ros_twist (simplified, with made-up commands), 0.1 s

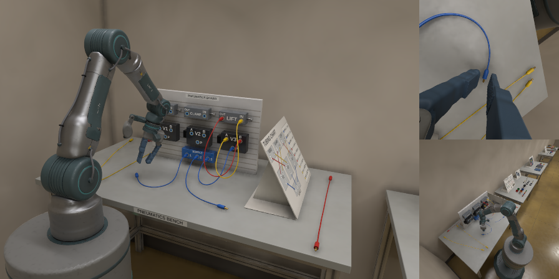R 455 98 84, -24 23 -94, -66 68 33, 20. Base. Camera -523 -722 593, 85 43 -31, 46 -89 3

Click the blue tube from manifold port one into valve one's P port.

twist: {linear: {x: -0.024, y: 0.023, z: -0.085}, angular: {x: 0.00, y: 0.00, z: 0.00}}
gripper: {position: 0.020}
cmd_vel: {linear: {x: 0.000, y: 0.000}, angular: {z: 0.00}}
